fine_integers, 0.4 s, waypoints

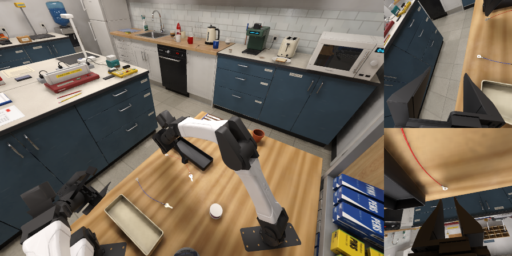R 460 71 41, 38 46 -80, -76 65 1, 27. L 283 307 120, 83 -9 -55, -46 -68 -57, 75. Camera -76 -9 654, 75 -8 -66, -10 -99 0
46000,7137,4109,-10586,23122,3631,2689,28340,30677,12032,-22968,10655,-12878,7500

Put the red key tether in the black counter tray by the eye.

46173,7003,1350,-10647,23037,3575,2689,28340,30672,12033,-22967,10658,-12879,7500
